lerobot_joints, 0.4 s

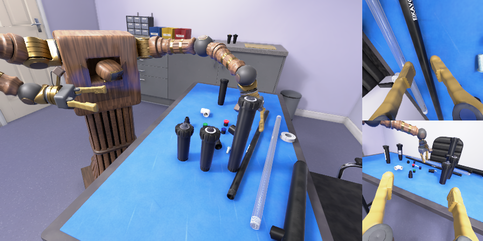R joints 129 54 24 143 107 -37 -16, 369 -81 164, 46 89 -7, 87 -46 -17, 100. L joints 103 39 60 56 -84 -60 133, 663 420 50, 34 16 -93, -84 -40 -37, 30. Torso joints 244. Camera 999 -163 418, -71 49 -50, 54 84 4
{"right_j1.pos": 128.6, "right_j2.pos": 54.2, "right_j3.pos": 23.7, "right_j4.pos": 143.3, "right_j5.pos": 107.3, "right_j6.pos": -37.3, "right_j7.pos": -15.6, "right_grip.pos": 100, "left_j1.pos": 102.6, "left_j2.pos": 39.0, "left_j3.pos": 59.7, "left_j4.pos": 56.0, "left_j5.pos": -84.3, "left_j6.pos": -59.8, "left_j7.pos": 133.3, "left_grip.pos": 30, "t1.pos": 243.8}

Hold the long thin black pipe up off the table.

{"right_j1.pos": 128.6, "right_j2.pos": 54.2, "right_j3.pos": 23.7, "right_j4.pos": 143.4, "right_j5.pos": 107.3, "right_j6.pos": -37.3, "right_j7.pos": -15.6, "right_grip.pos": 100, "left_j1.pos": 98.3, "left_j2.pos": 36.5, "left_j3.pos": 59.6, "left_j4.pos": 50.0, "left_j5.pos": -82.6, "left_j6.pos": -56.7, "left_j7.pos": 130.8, "left_grip.pos": 30, "t1.pos": 243.8}
